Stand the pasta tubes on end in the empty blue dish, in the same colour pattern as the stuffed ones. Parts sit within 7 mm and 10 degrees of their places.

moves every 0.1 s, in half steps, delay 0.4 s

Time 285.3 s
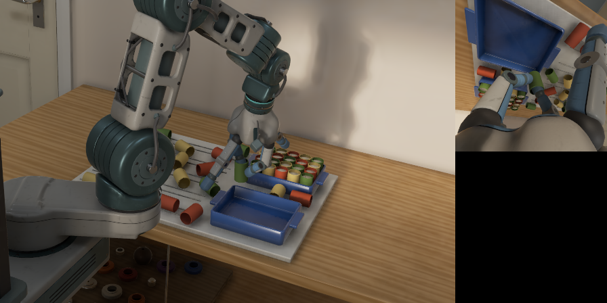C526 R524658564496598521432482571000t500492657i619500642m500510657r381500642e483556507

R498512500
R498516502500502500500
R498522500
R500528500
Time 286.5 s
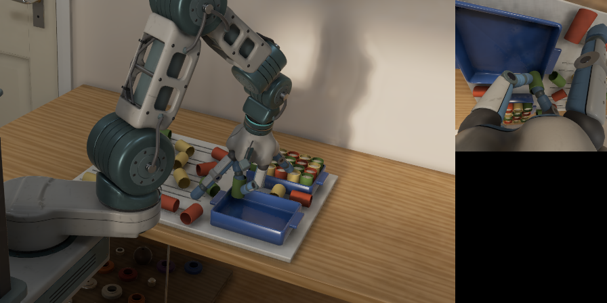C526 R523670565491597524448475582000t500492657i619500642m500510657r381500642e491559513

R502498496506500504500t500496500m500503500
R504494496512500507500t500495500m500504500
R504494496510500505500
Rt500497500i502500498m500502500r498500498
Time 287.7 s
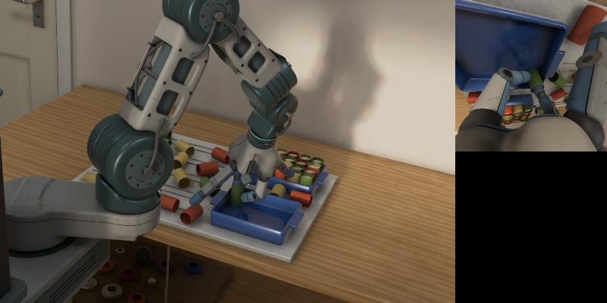C526 R523672564487594532449466579010t500486657i623500639m500514657r377500639e494560510

R451476511483488491500
R429482516479486487500
R411486517475484483500
R403492517473482481500
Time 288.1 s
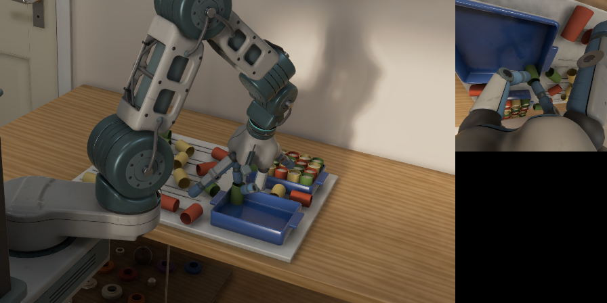C526 R521665565488595530447468579015t500483657i624500638m500517657r376500638e488557509

R401496517473482481500
R399498518475482481500
R395500518477480479500
R395502518477480477500
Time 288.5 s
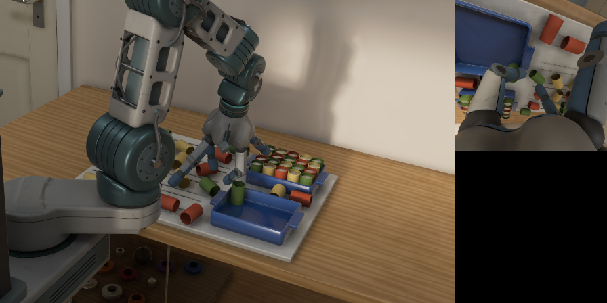C526 R505662567495599513436487576031t500475658i624500638m500525657r376500638e474554511

R395504520477482477500e469502562
R395506520479482477500e464504574
R395508516479482477500
R393510516481482477500
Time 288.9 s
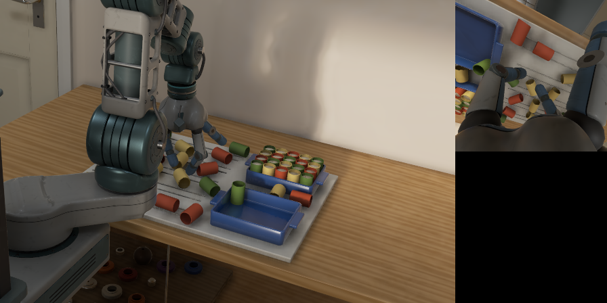C526 R483661571510599496426510566031t500475658i624500638m500525658r376500638e465554518

R397512518483482477500
R407514513485484479500
R417514513485486479500
R432514510487488483500
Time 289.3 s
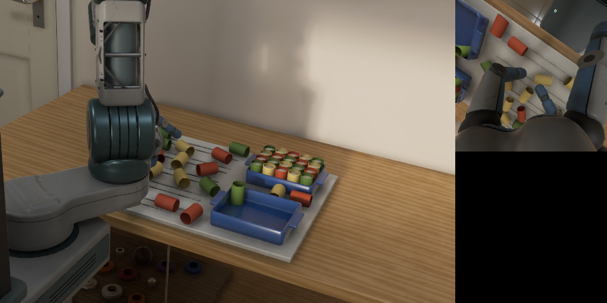C526 R461663574529594483422534553031t500475658i624500638m500525658r376500638e453555535

R446514507491490486500
R466514504496494492500
R480512503
R492508502500498500500
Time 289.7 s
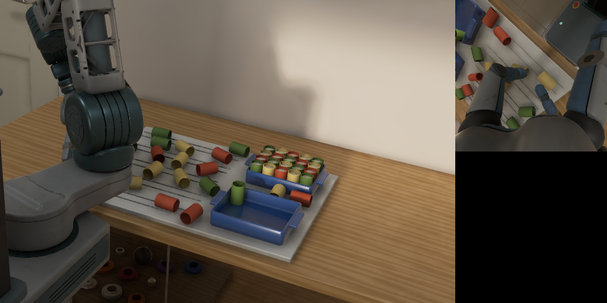C526 R442665577547585477424552539031t500475658i624500638m500525658r376500638e434559550

hold
R498500500500500500500
hold
hold
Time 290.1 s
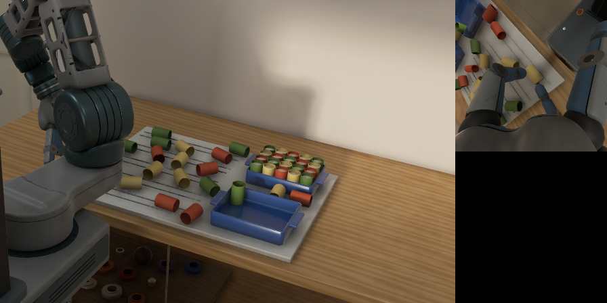C526 R436668578552582476425557534031t500475658i624500638m500525658r376500638e427562554

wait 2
R504514500
R506526500
R506530500
R506526498
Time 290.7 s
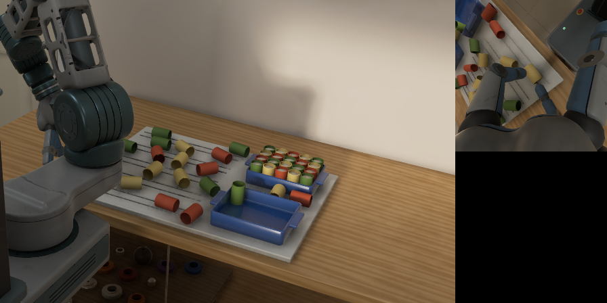C526 R435668578552582476425557534031t500475658i624500638m500525658r376500638e427562554

R510516495
R512508493
R514502493
R514500495t500505500m500495500
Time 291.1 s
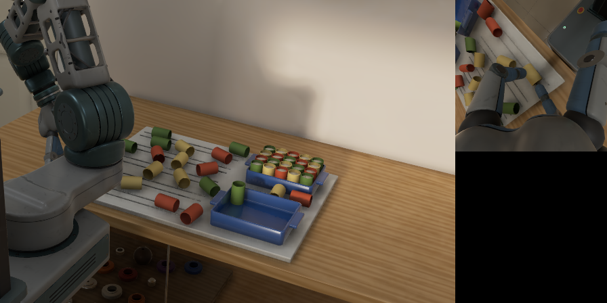C526 R436673578552582476426557534031t500475658i624500638m500525658r376500638e425564557

R510498495
R504496498t500505500m500495500
R500494500t500505500m500495500
Rt500505500m500495500
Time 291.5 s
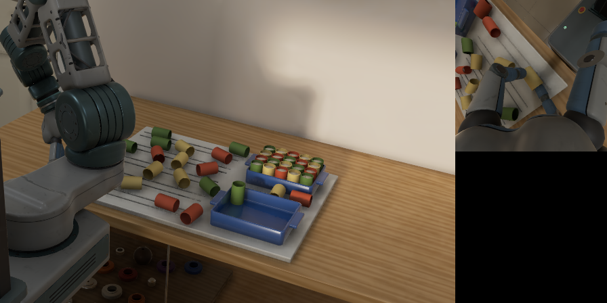C526 R439675577552582476425557534031t500475658i624500638m500525658r376500638e426564556

R500496500t500505500m500495500
R500496500t500505500m500495500
R500496500t500505500m500495500
R500496500t500505500m500495500
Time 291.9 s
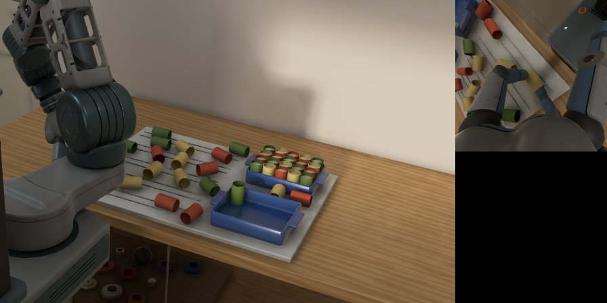C526 R440674576552582476425557534019t500481658i624500638m500519658r376500638e427563556

R500496500t500506500m500494500
R500496500t500501499m500498499
R500494500t500502498i499500501m500496497r501500501
R500490500i497500502m500497497r503500502
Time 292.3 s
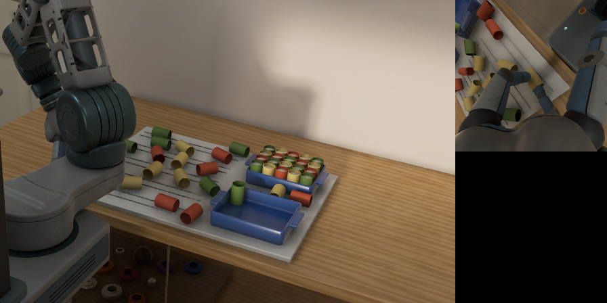C526 R440673576552582476425557534007t500487658i624500638m500514658r376500638e427563555

R500482498t500504499i497500503m500495498r503500503
R500476498i497500503r503500503
R508470500502502502500i495500504r505500504
R520470497502506504500i497500502r503500502
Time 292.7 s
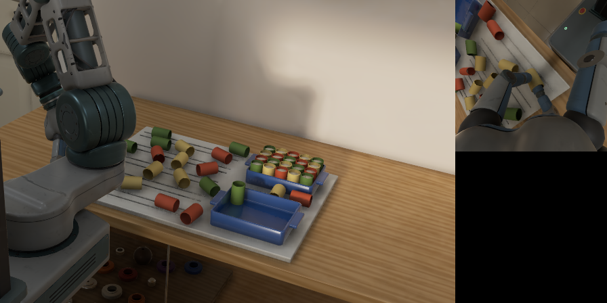C526 R440672576552582476425557534002t500490657i624500639m500510657r376500639e428562555

R542474494505510510500
R566478490509514516500i498500502r502500502
R585480485511518521500
R597480483513520521500
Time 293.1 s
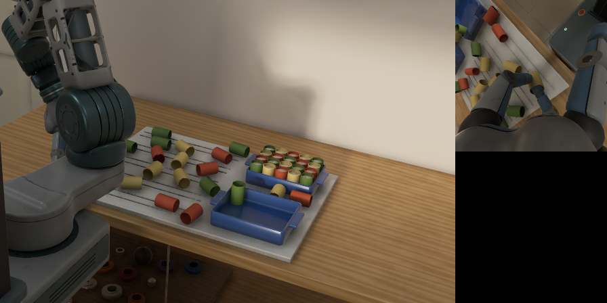C526 R441666576551583477425556535000t500491657i619500643m500509657r381500643e433559550

R603482482513520521500i500500499r500500499
R603484482513520521500i503500498r497500498
R603486482515520519500
R603488482517520517500
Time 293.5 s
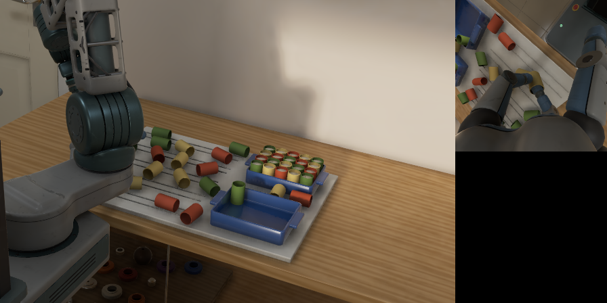C526 R455662574537590477423543547000t500491657i617500644m500509657r383500644e451555537

R603488482517518517500
R603490480517518517500
R603490480517520515500
R603492480517520515500
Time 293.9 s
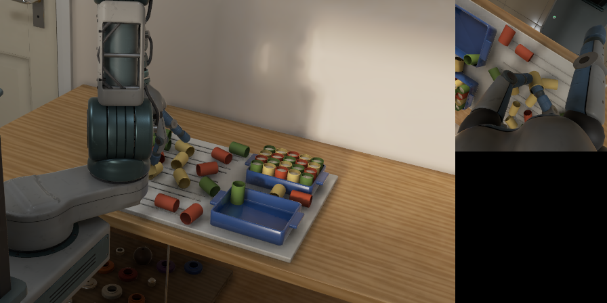C526 R477659570519597483426526563000t500491657i619500643m500509657r381500643e464554521

R601494482519518515500
R599496483521518513500
R591498483519518511500
R581500484517516511500
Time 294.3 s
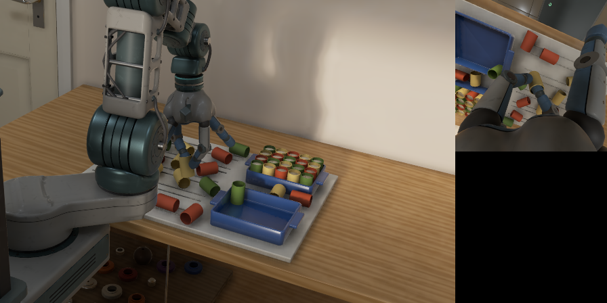C526 R499657566505600494434508575000t500491657i619500643m500509657r381500643e472554514

R567502486515512509500
R553504489512510505500
R536506494508508504500
R522508497
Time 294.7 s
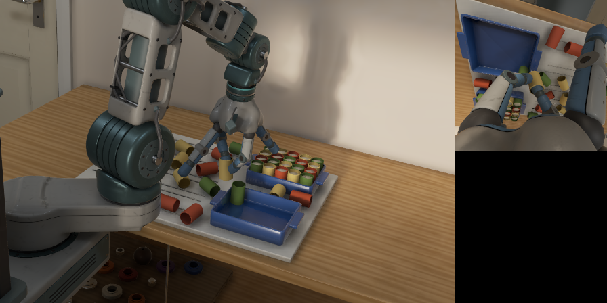C526 R519656563495600507445491583000t500491657i619500643m500509657r381500643e482556511

R512506499
R504502500
hold
hold
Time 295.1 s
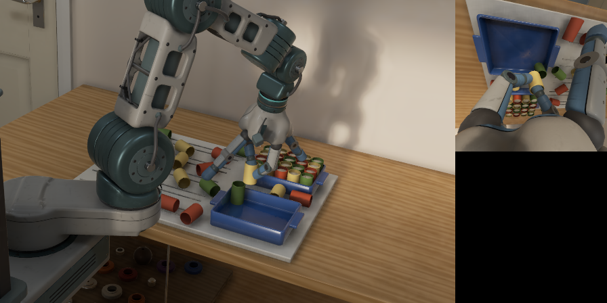C526 R529657561491598515451482585000t500491657i619500643m500509657r381500643e488558511

hold
hold
hold
R500510500
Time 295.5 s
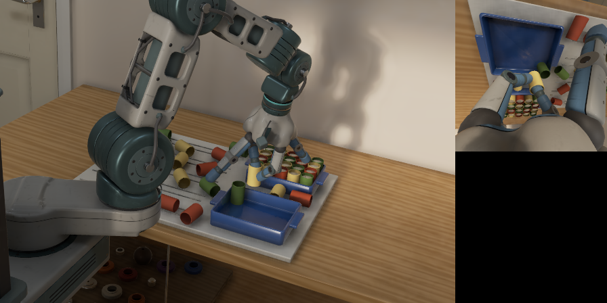C526 R530658561491598515451482585000t500491657i619500643m500509657r381500643e489558511

R500520498502500500500
R500528498
R500530500
R498532502502500500500
R496534502504500502500
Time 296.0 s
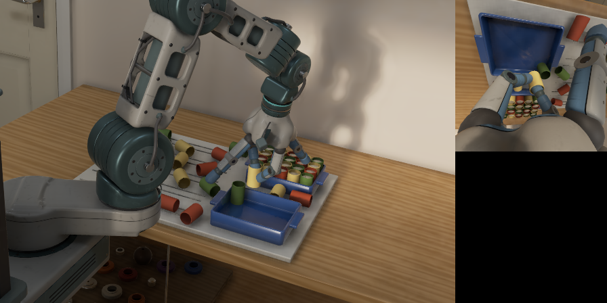C526 R530660561491598516451482585000t500491657i619500643m500509657r381500643e489558511

R496532504506500504500
R498530506506500504500
R500524506504500502500
R498516502m500498499
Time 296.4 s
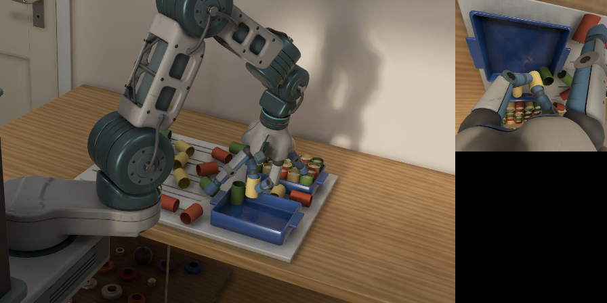C526 R530667561491598518451480585000t500491657i619500643m500509657r381500643e493560513

R500508500502500500500t500501500m500499500
R500502498t500499500m500501500
R502496496504500502500t500497500m500503500
R502492496506500504500t500495500m500504500
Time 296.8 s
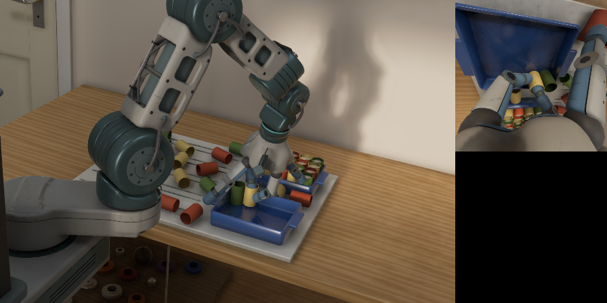C526 R530672562489597520451477584000t500491657i619500643m500509657r381500643e496561514

R502494496506500504500
Rt500497500i502500498r498500498
Ri503500497r497500497
R500500502i504500496r496500496
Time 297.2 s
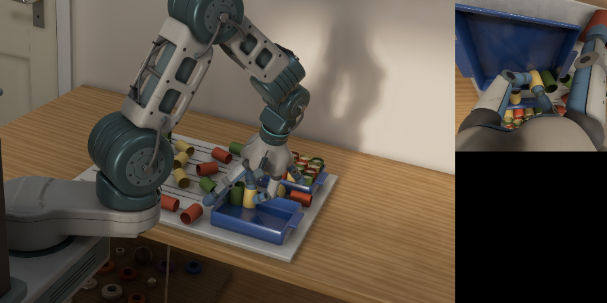C526 R530672562487596523451474583004t500489657i619500643m500512657r381500643e497561513

R500498502
R500488500i502500498
R500478500
R502474500498504500500i501500499r499500499
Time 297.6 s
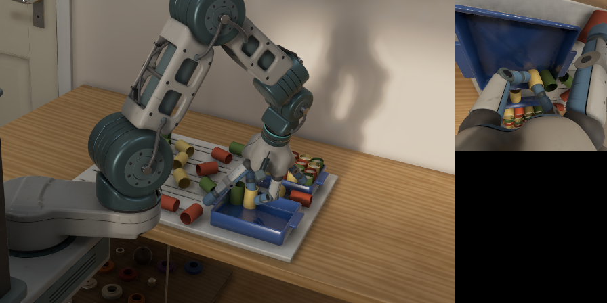C526 R530671561487596525452472583009t500486657i621500641m500514657r379500641e497561512

R504476502496510500500t500494500m500506500
R506484504494518498500t500485500m500515500
R506492504492526498500
R508494504490532499500e492498504
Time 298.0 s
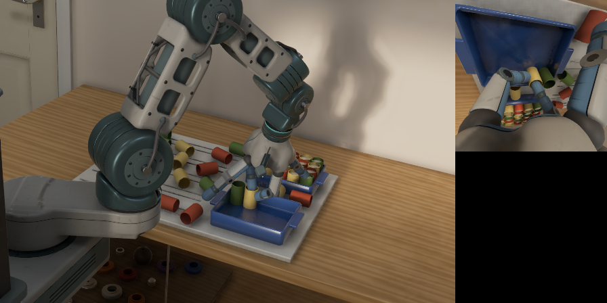C526 R530668561487596524453472584009t500486657i623500638m500514657r377500639e495560511

R510494505490534501500e494500508
R512496503490536501500m500502500
R512498507488536501500
R512496507488536501500
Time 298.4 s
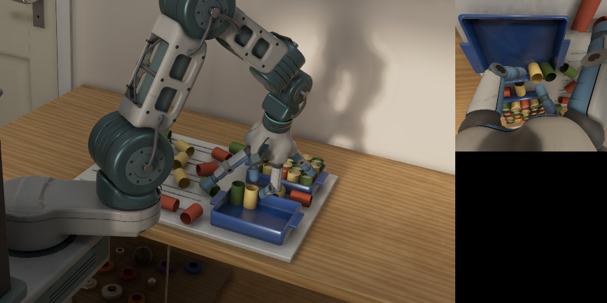C526 R532665562492598521468478592037t500471657i624500638m500527658r376500638e492559512

R514496505490536503500
R514498505490536503500
R514500505488536503500
R512500505488534505500
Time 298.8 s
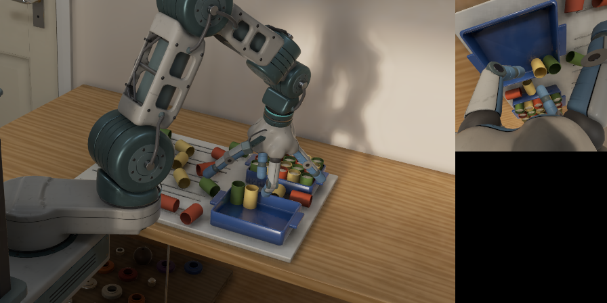C526 R535664563496599514495486599039t500471657i624500638m500529658r376500638e492559516

R514498505490534505500
R516498505492536506500
R516498507492536506500
R516500505490534507500
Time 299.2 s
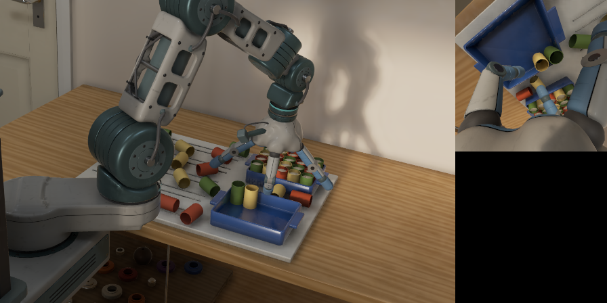C526 R538664564496600507522494597039t500471657i624500638m500529658r376500638e493561521

R514500505492534506500
R514500505492536508500
R516500505494536508500
R516502507494534508500
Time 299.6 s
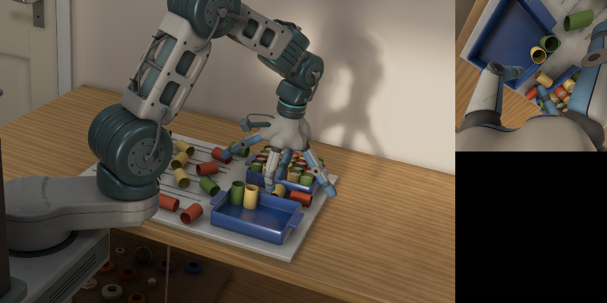C526 R541664565492600502547502588039t500471657i624500638m500529658r376500638e496563525

R516500505495534510500
R516500505495536510500
R516502505497536510500
R516502505499534510500
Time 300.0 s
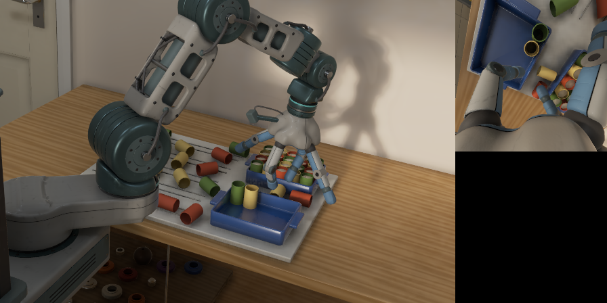C526 R544664566486599500569509572039t500471657i624500638m500529658r376500638e501566529

R516502503499534510500
R516500503499536510500
R516502505499536510500
R514502505501536510500
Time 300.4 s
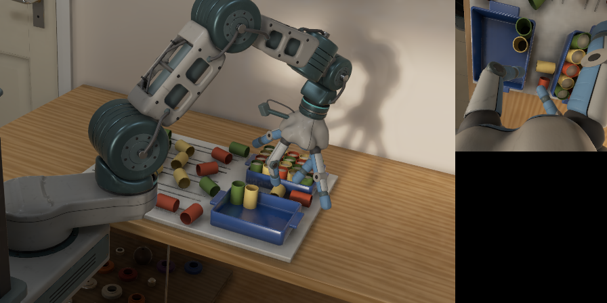C526 R548664567479598502584517551039t500471657i624500638m500529658r376500638e507571531

R516502503501536512500
R516502503503536512500
R516504505503536512500
R514504505505536512500
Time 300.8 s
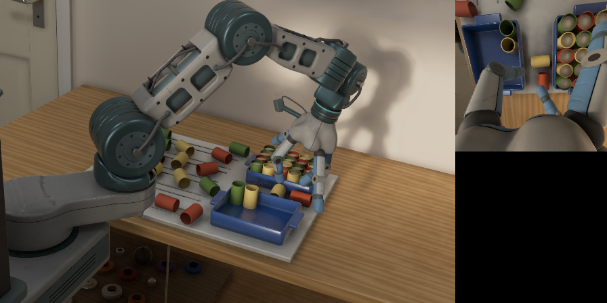C526 R551664569473596507593525527039t500471657i624500638m500529658r376500638e512576531

R514506501505536510500e552554463
R512504499505536510500e542546458
R510504499507538512500e528532464
R510504505509538512500e519518477
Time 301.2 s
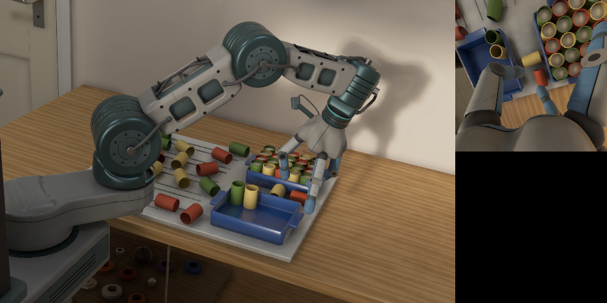C526 R554664570468593516595532502039t500471657i624500638m500529658r376500638e521586528

R514506507509536512500e501498482
R514506503507534510500e493476480
R514504501506534508500
R512504501508534506500
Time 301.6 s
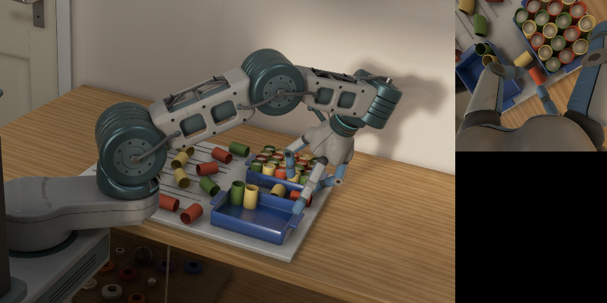C526 R557665571468590529589539477039t500471657i624500638m500529658r376500638e527594521

R510506503506530506500
R508508504504518504500
R506510504502510500500
R502508502
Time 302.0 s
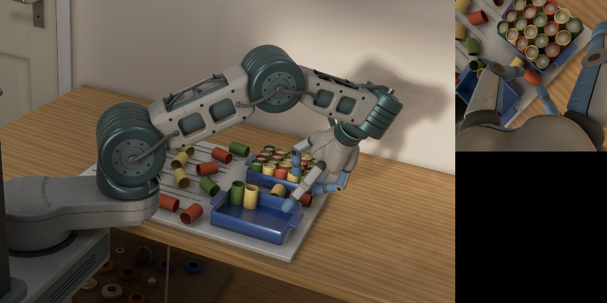C526 R560666572471586542578547458039t500471657i624500638m500529658r376500638e526588517

hold
R500500500500500500500
hold
hold
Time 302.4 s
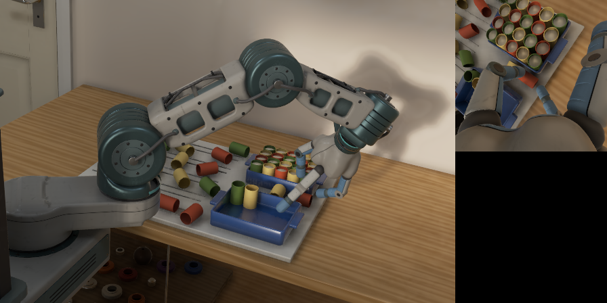C526 R561668572474585546573549451039t500471657i624500638m500529658r376500638e525586516

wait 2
R498512502
R496524502
R494528502
R494526502500502500500
